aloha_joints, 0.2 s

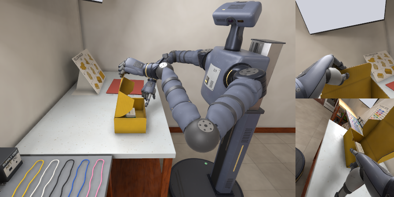R joints 71 65 -86 125 81 -45 -8, 417 -150 837, 2 3 -100, 40 92 4, 96, tips 18 -30 115, 27 145 95, 5 40 64, -10 38 59, -21 38 55. L joints 69 43 -63 126 17 -55 91, 558 19 1090, 50 -62 -61, -77 0 -63, 0, tips 18 -43 124, 20 -55 127, 3 -53 125, -13 -50 122, -28 -49 109. Torso joints 617. Base. Camera 488 813 1326, -5 -90 -43, -100 4 4
[1.211, 0.747, -1.102, 2.200, 0.299, -0.952, 1.583, 0.00, 0.018, -0.043, 0.124, 0.020, -0.055, 0.127, 0.003, -0.053, 0.125, -0.013, -0.050, 0.122, -0.028, -0.049, 0.109, 1.234, 1.133, -1.501, 2.180, 1.408, -0.784, -0.143, 1.00, 0.018, -0.030, 0.115, 0.027, 0.145, 0.095, 0.005, 0.040, 0.064, -0.010, 0.038, 0.059, -0.021, 0.038, 0.055, 0.617, 0.000, 0.000, 0.000]

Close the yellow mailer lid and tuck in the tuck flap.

[1.061, 0.749, -1.103, 2.233, 0.004, -0.888, 1.624, 0.00, 0.016, -0.056, 0.118, 0.020, -0.041, 0.121, 0.004, -0.048, 0.123, -0.012, -0.047, 0.121, -0.028, -0.048, 0.109, 1.235, 1.127, -1.502, 2.169, 1.415, -0.785, -0.149, 1.00, 0.017, -0.031, 0.113, 0.027, 0.146, 0.093, 0.005, 0.040, 0.064, -0.010, 0.037, 0.059, -0.021, 0.037, 0.055, 0.617, 0.000, 0.000, 0.000]
